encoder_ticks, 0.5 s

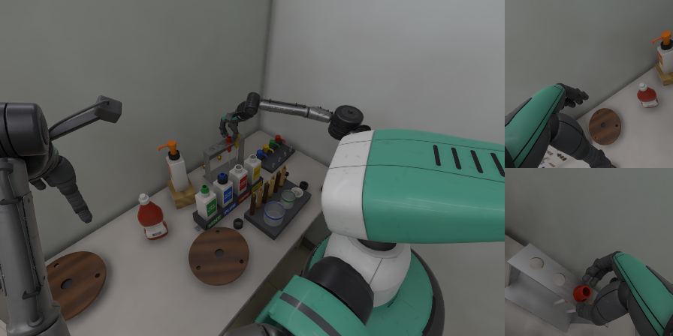R joints 110 41 -99 74 76 -60 38, 692 -225 196, 0 0 -100, 100 0 0, 34, tips 15 22 125, 23 71 126, 6 71 125, -10 40 66, -22 39 59. L joints 108 58 -40 91 75 -114 23, 482 352 472, 0 -1 -100, -100 0 0, 96, tips 15 12 123, 21 -106 124, 4 -106 125, -13 -107 122, -28 -104 102. Torso joints 208. Base. Camera 97 348 800, 45 -57 -69, -74 -67 7
3302,2514,926,2889,2914,1364,2486,34,15,22,125,23,71,126,6,71,125,-10,40,66,-22,39,59,3279,2712,1589,3083,2901,749,2313,96,15,12,123,21,-106,124,4,-106,125,-13,-107,122,-28,-104,102,208,0,0,2048

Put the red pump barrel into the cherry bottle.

3295,2515,925,2891,2908,1370,2490,32,15,24,125,23,69,126,6,70,125,-10,40,66,-21,40,59,3278,2712,1588,3083,2901,750,2313,96,15,12,123,21,-106,124,4,-106,125,-13,-107,122,-28,-104,102,209,0,0,2048
